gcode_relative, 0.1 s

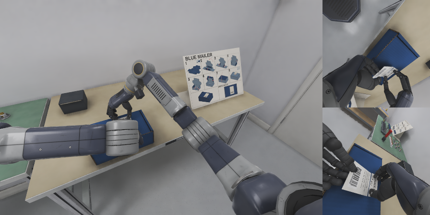R 581 35 955, 0 1 -100, 5 100 1, 36, tips 16 21 124, 21 72 125, 4 71 125, -12 73 122, -27 75 109. L 490 18 983, 98 -2 -21, 21 1 98, 12, tips 16 -36 123, 21 -64 124, 4 -62 122, -13 -66 122, -28 -67 109. Base. Camera 117 -22 1362, 76 -20 -62, -26 -97 0

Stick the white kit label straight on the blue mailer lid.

T1 G91 G1 X0.0 Y0.0 Z0.0 A0.0 B0.0 C0.0 S37.9
T2 G91 G1 X-7.0 Y-2.4 Z1.3 A0.0 B0.0 C0.0 S7.7
T2 M100 (middle) 0.0 0.9 -0.1
